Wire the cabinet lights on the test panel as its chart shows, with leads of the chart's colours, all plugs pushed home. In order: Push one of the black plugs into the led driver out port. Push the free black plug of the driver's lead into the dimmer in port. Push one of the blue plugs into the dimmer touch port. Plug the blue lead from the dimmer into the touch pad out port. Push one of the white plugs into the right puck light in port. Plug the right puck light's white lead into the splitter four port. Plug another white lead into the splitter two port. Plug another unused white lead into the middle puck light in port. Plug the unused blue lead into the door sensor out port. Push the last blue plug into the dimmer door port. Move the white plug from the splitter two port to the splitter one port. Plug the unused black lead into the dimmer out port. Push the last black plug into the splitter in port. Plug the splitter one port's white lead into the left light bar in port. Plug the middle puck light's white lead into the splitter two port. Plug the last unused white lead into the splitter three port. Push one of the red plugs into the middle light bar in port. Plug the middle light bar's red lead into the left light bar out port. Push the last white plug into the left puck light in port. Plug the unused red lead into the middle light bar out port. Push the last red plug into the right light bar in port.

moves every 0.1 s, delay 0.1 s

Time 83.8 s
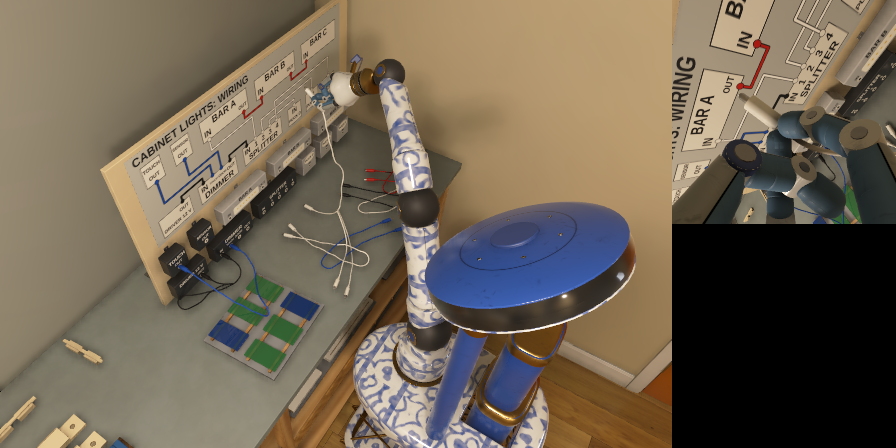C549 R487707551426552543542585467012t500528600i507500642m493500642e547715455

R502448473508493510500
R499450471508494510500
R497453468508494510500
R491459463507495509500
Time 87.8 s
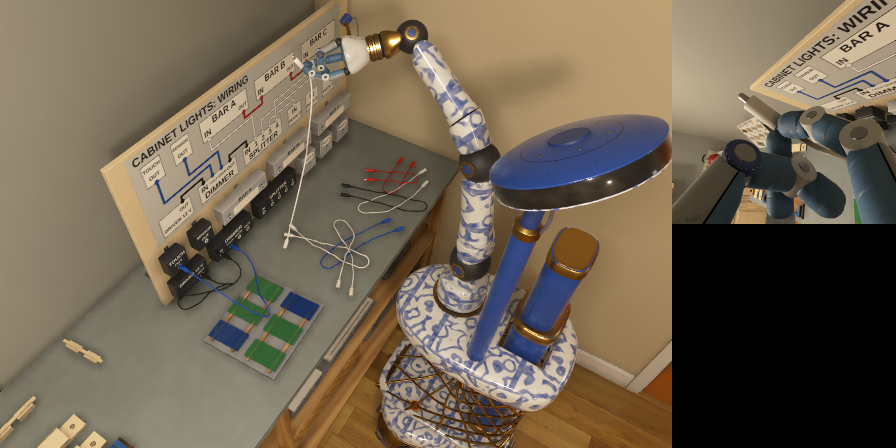C549 R486673534404526493526597502012t500528600i507500642m493500642e589709493

B500456500
B500462500
B500469499
B501476499
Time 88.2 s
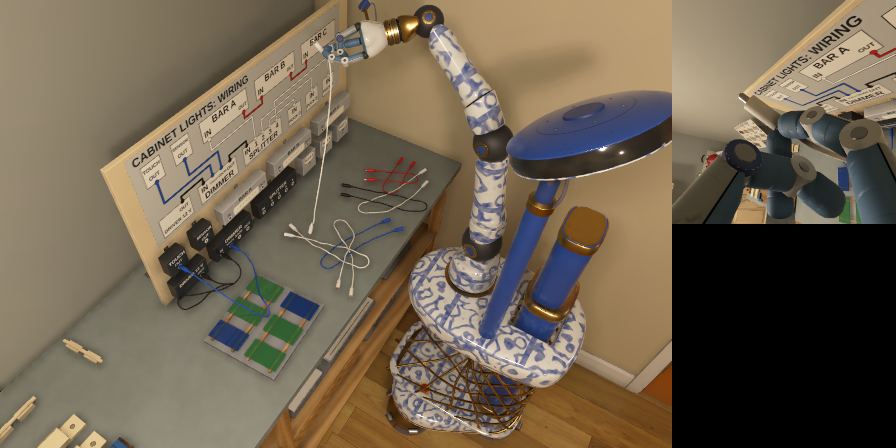C549 R497673549404526493526597502012t500528600i507500642m493500642e598709507

B500484500
B500492501
hold
hold
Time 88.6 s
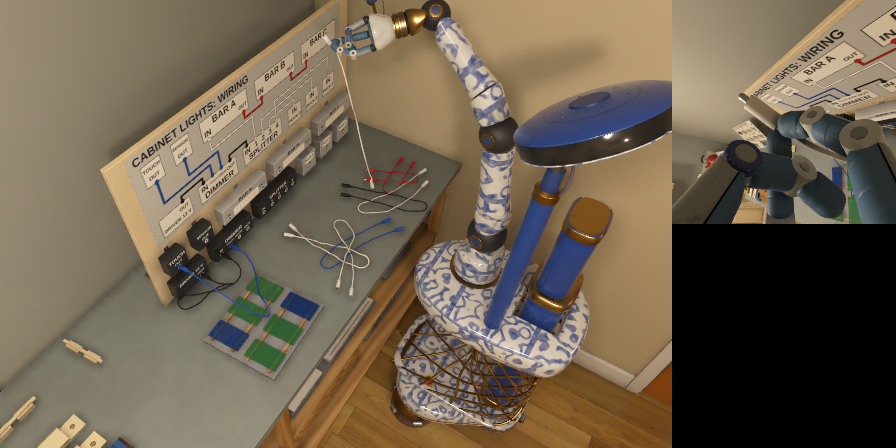C549 R500673554404526493526597502012t500528600i507500642m493500642e600709511

hold
hold
hold
hold
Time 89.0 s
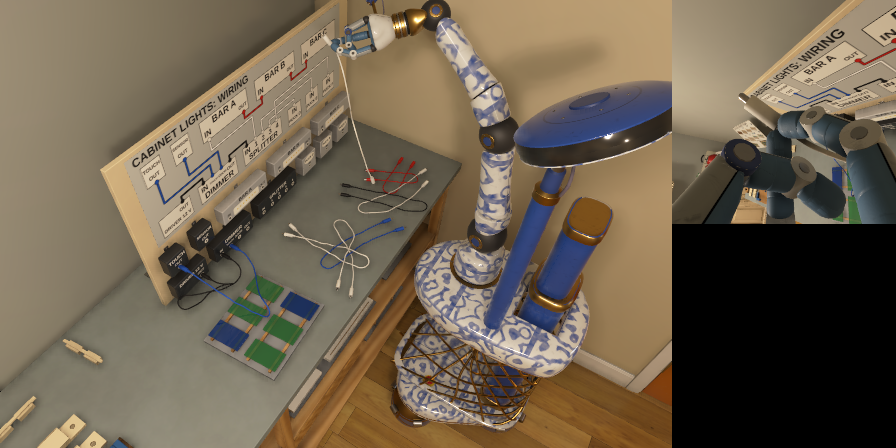C549 R499673554404526493526597502012t500528600i507500642m493500642e600709511

hold
hold
hold
hold
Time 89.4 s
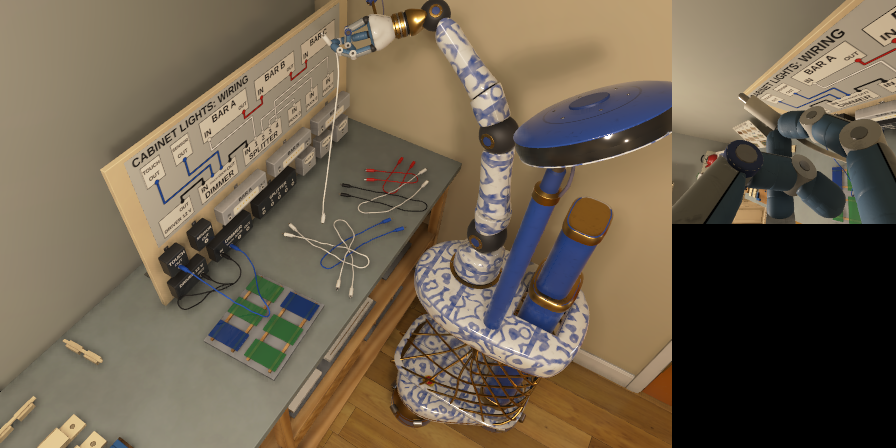C549 R499673554404526493526597502012t500528600i507500642m493500642e600709510

R503519508
R507539517
R511549523499501498500
R512551526499502495500
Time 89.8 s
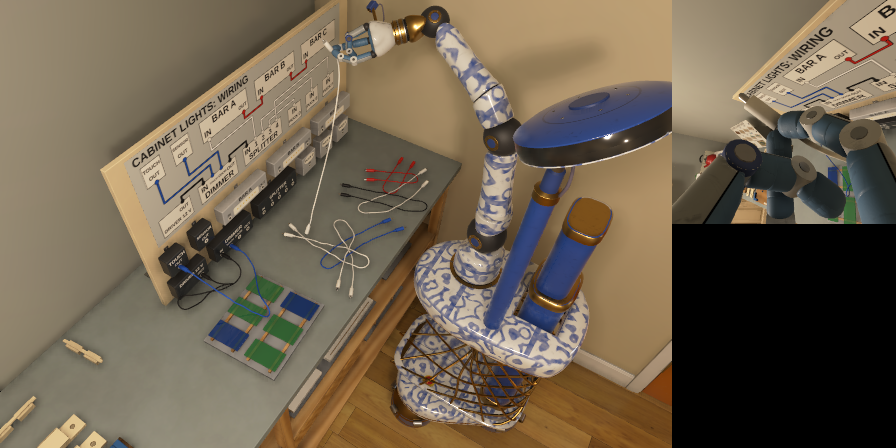C549 R501684559404525493525597502012t500528600i507500642m493500642e605708506

R512552528498502493500
R512551528497503491500
R512550529497504489500
R512550529497505488500
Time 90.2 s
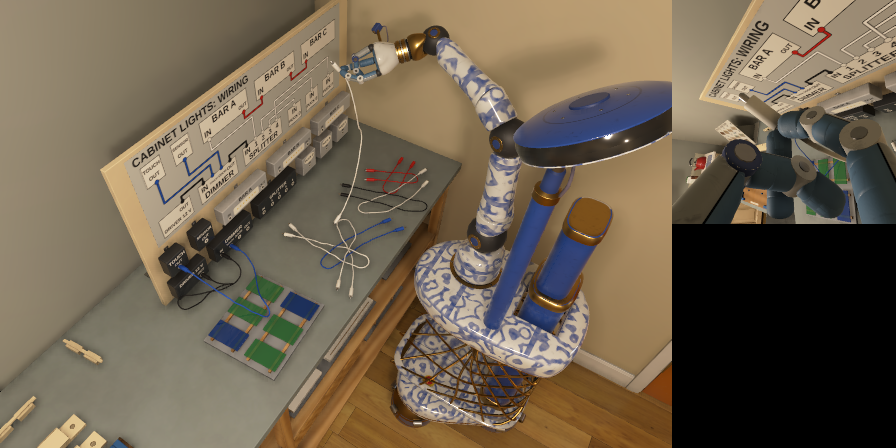C549 R507706570406535496535594497012t500528600i507500642m493500642e605708507

R512550530496506488500
R512549531496507487500
R512549531497507487500
R512550530497507487500
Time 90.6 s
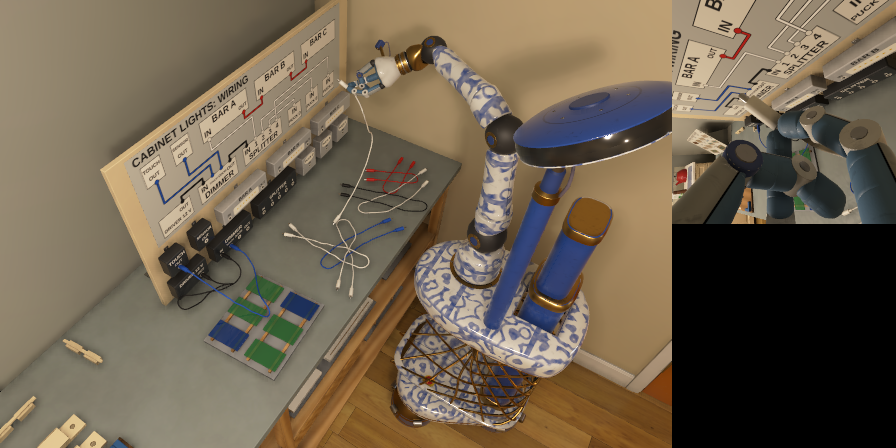C549 R511725582412548500548587489012t500528600i507500642m493500642e603709510

R511549531497508487500
R510549531497509486500
R510549531498510486500
R510549531498510487500
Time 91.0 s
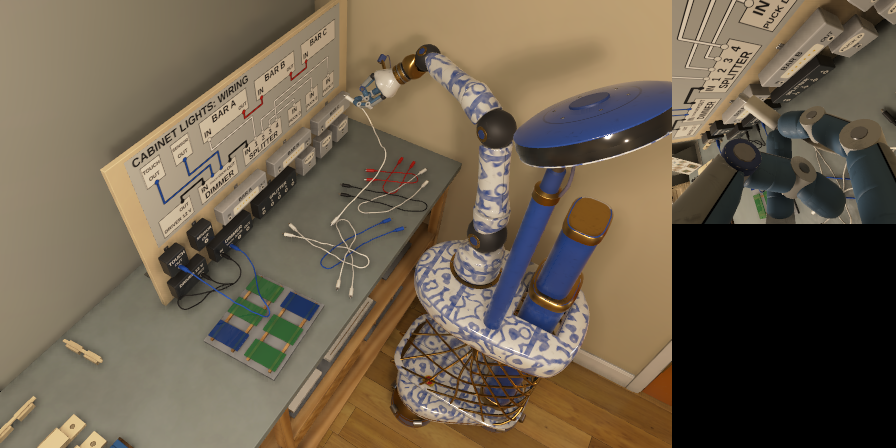C549 R517750597425566508563574478012t500528600i507500642m493500642e598711519

R510549532498510488500
R509549533499510488500
R507549532500510489500
R507549532500510489500
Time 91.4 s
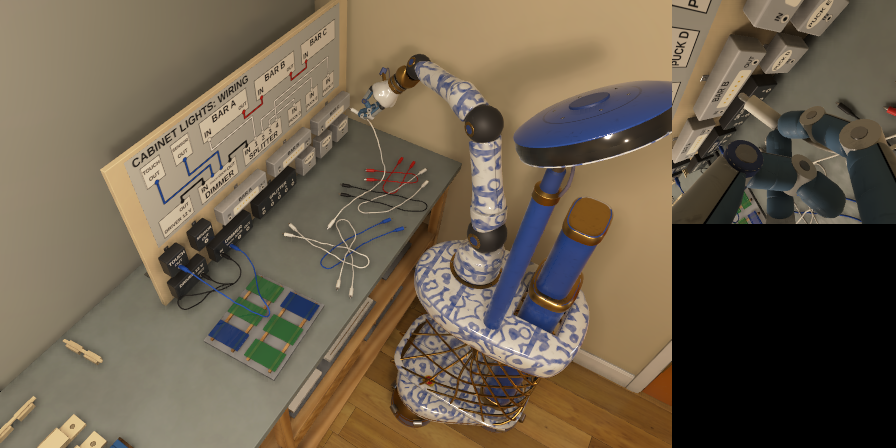C549 R522771610439578515571562466012t500528600i507500642m493500642e592714528

R507549533500510490500
R505549533501509491500
R503549533501509492500
R502549534501508493500
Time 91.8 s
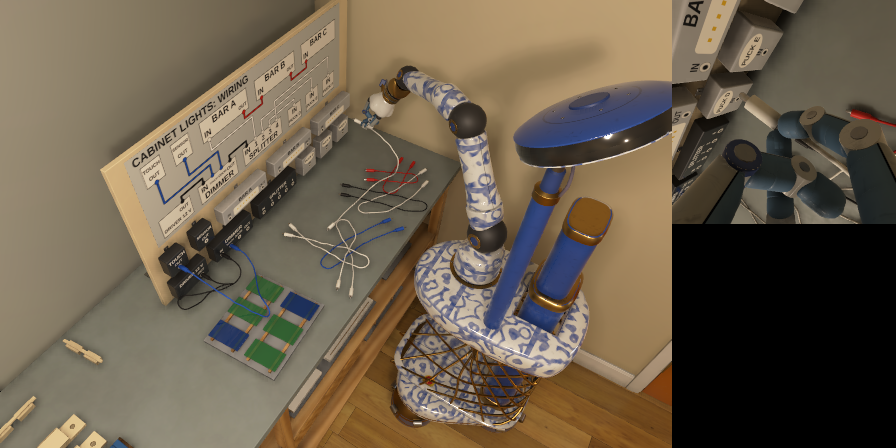C549 R525792625453586522574552456012t500528600i507500642m493500642e583722539

R499549534501506495500
R497547534501504496500
R494542531
R490536527
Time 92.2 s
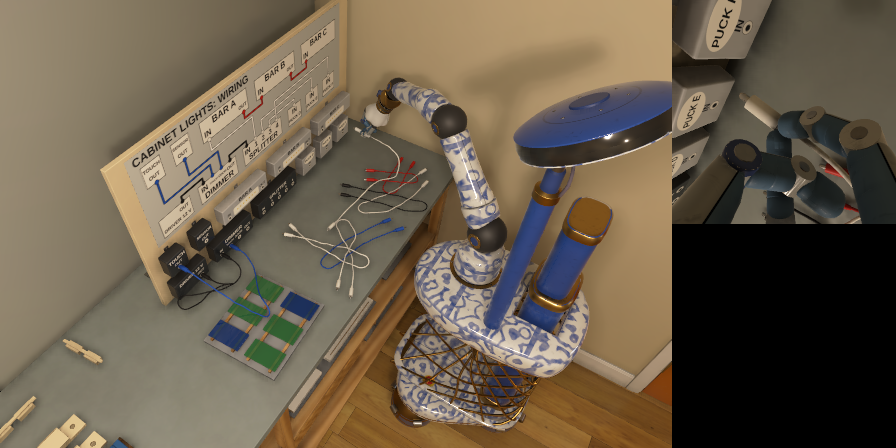C549 R525813639461589525574546451012t500528600i507500642m493500642e575734552

R487527521
R486519516
R491510509
hold
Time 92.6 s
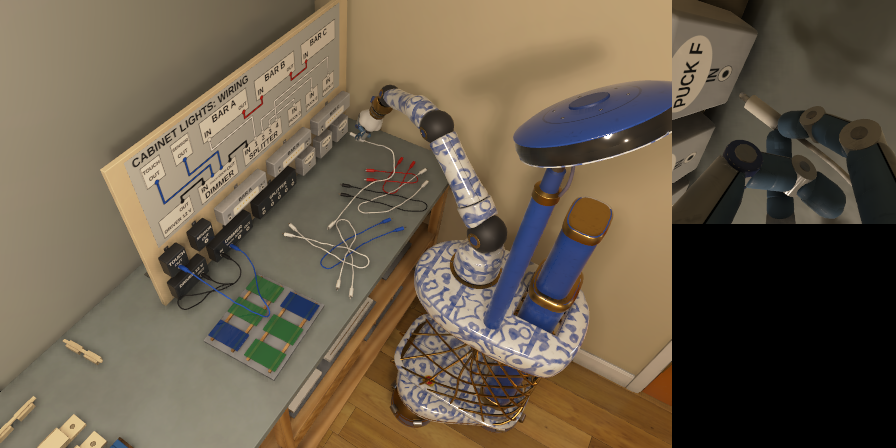C549 R520824647462589525574546451012t500528600i507500642m493500642e572744559

hold
hold
hold
hold
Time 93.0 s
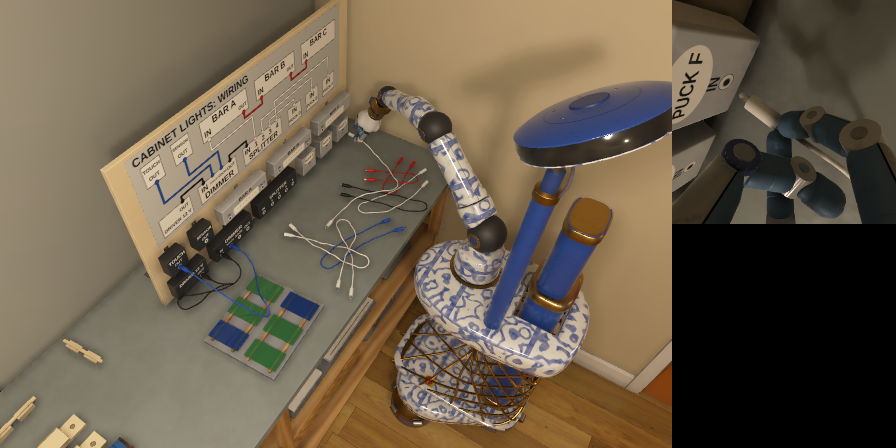C549 R520824647461589525574546451012t500528600i507500642m493500642e572744559

hold
hold
hold
hold
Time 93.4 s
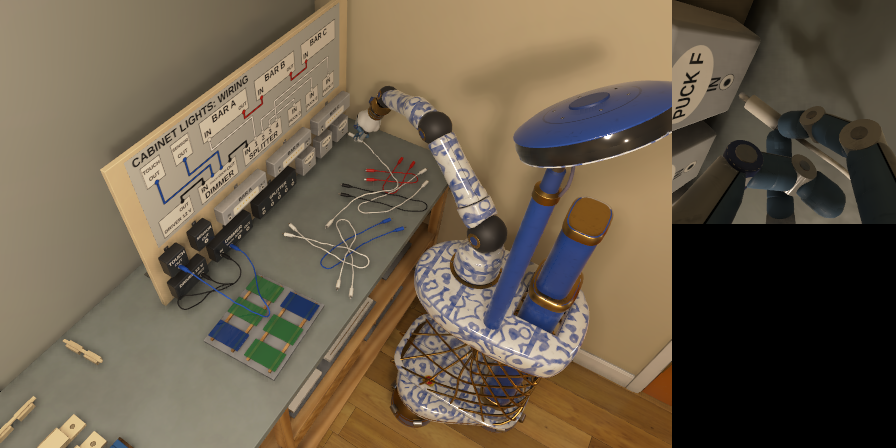C549 R520824647461589526574546451012t500528600i507500642m493500642e572744559

hold
R496501502499500498500
R492501503498500496500
R491502504498500496500
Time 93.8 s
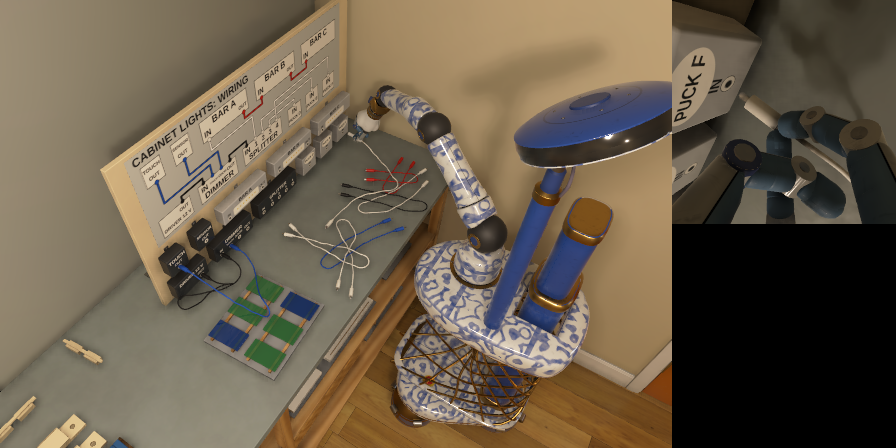C549 R519824648463590525575545451012t500528600i507500642m493500642e571745559

R492501504498500497500
R494500503
R495500502
R495500503
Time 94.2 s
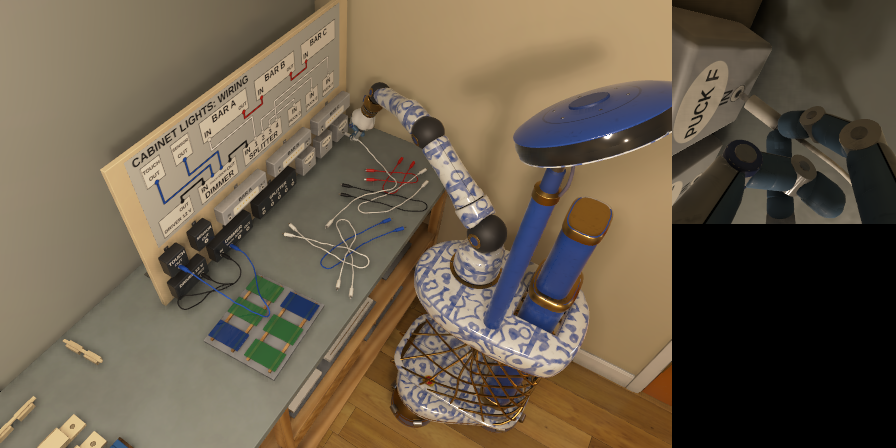C549 R516825649466591522576541450012t500528600i507500642m493500642e568750561

R494500504
R495500503
hold
hold
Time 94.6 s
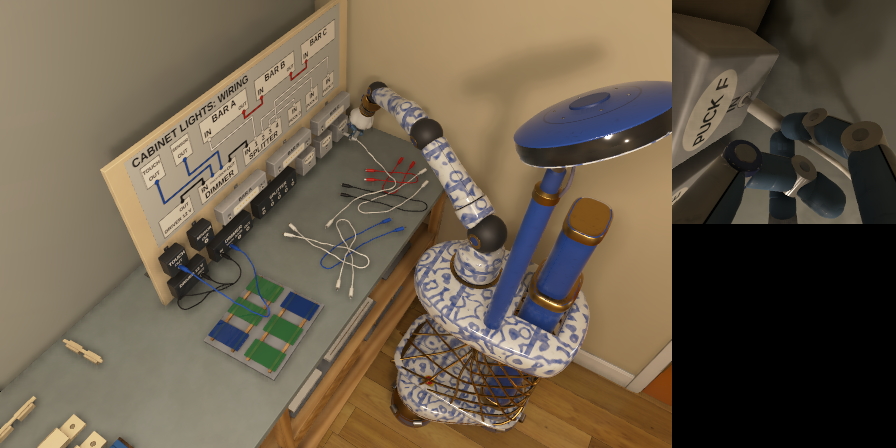C549 R515825650466591522576540450013t500528600i507503643m493503643e567753563

hold
R497498501
R496496502
R494496503
R493498504
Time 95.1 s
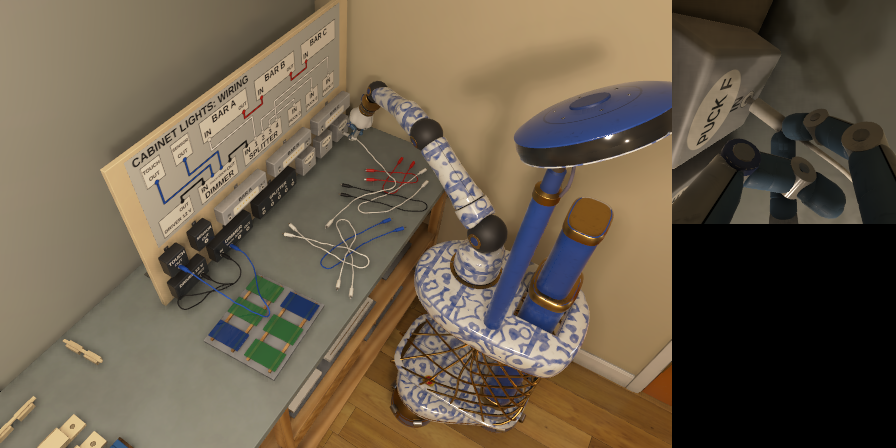C549 R514824651466592522576540450014t500528600i507504643m493504643e567754563

R492499505
R491499506
R490499506
R490500505
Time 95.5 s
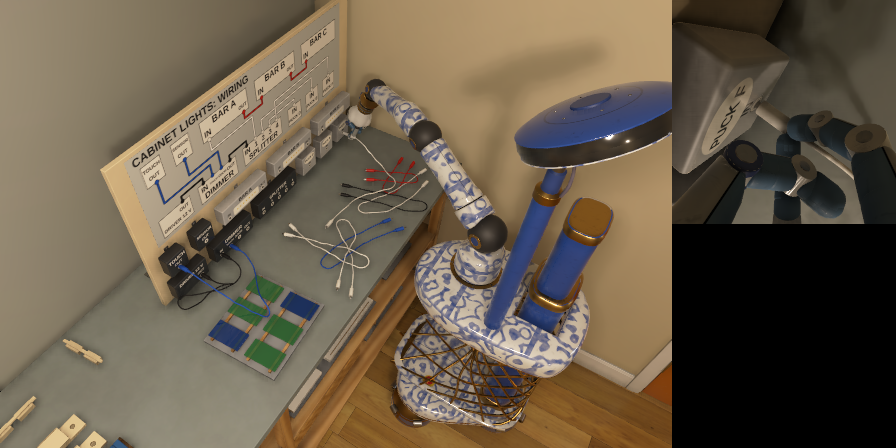C549 R512823652467592522577540450017t500528600i507507644m493508644e566758565

R492499504
hold
hold
hold
